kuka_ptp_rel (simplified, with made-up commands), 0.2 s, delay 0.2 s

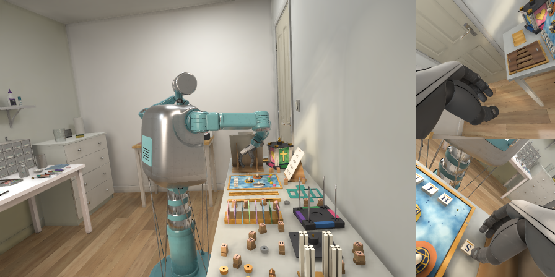R joints 94 24 -111 77 -49 67 83, 452 -90 64, 1 -1 -100, -69 72 -2, 32, tips 15 23 125, 21 70 125, 4 70 126. L joints 96 102 -57 129 98 -79 20, 360 399 333, 0 0 -100, -99 17 0, 20, tips 15 -29 124, 21 -64 125, 4 -64 125. Torso joints 294. Base. Camera -480 -1269 507, 48 86 -17, 86 -50 -8

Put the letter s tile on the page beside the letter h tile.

R: PTP_REL {A1 -2.25, A2 -0.82, A3 -0.33, A4 -2.21, A5 -0.59, A6 -0.76, A7 -1.73}
R: GRIP(31.8)
L: GRIP(20.0)
